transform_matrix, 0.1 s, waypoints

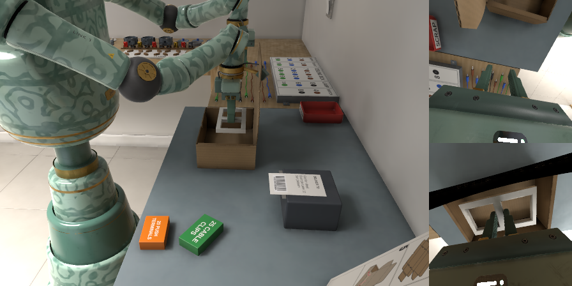R 462 67 102, 0 0 -100, 0 -100 0, 15. L 466 306 173, 0 0 -100, -100 -1 0, 36. Base. Camera 506 -801 518, -9 86 -50, 100 10 -2
right matrix: 1.000 0.005 0.001 0.462 0.005 -1.000 0.000 0.067 0.001 0.000 -1.000 0.102; gripper: 0.015
left matrix: 0.006 -1.000 -0.003 0.466 -1.000 -0.006 0.001 0.306 -0.001 0.003 -1.000 0.173; gripper: 0.036
base: 0.000 0.000 0.000

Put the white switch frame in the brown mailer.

right matrix: 1.000 0.006 0.002 0.460 0.006 -1.000 0.002 0.067 0.002 -0.002 -1.000 0.077; gripper: 0.010
left matrix: 0.006 -1.000 -0.003 0.466 -1.000 -0.006 0.001 0.305 -0.001 0.003 -1.000 0.173
